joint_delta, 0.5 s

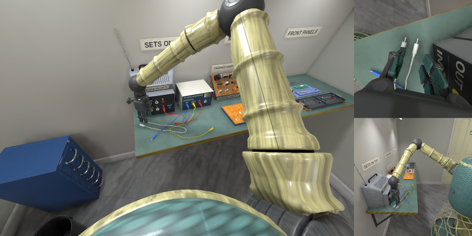R joints 124 17 40 102 -58 -51 5, 736 -37 53, 1 0 -100, 81 -59 1, 44. Torso joints 543. Camera 127 -28 614, 67 -24 -70, -34 -94 0

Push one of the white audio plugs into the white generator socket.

R474487491489486515473480
